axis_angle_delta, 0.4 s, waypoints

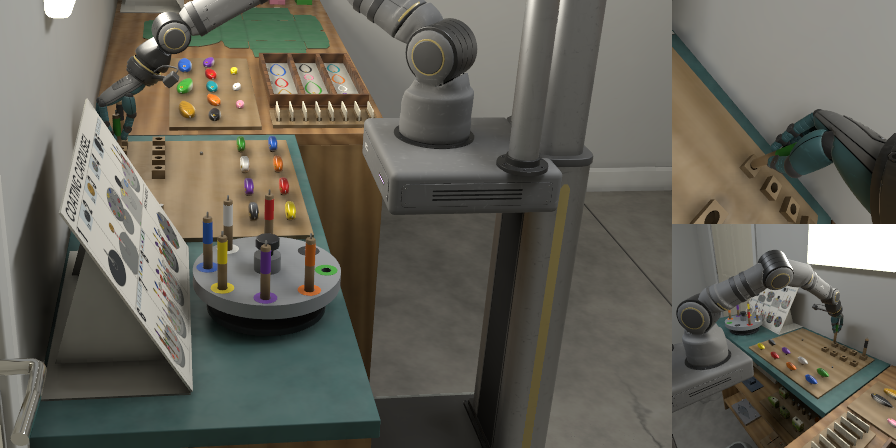R 643 -91 96, 0 -1 -100, 99 11 0, 7, tips 13 27 105, 20 45 105, 5 49 106. Base. Camera 529 1759 785, -15 -89 -43, -99 14 5

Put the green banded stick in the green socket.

position: -10.2 10.8 4.4; rotation: 0.01 0.01 1.00 22.0; gripper: 0.0; thumb: 0.1 0.5 -0.1; index: -0.1 -0.3 -0.1; middle: 0.1 -0.4 -0.1
base: 0.0 0.0 0.0
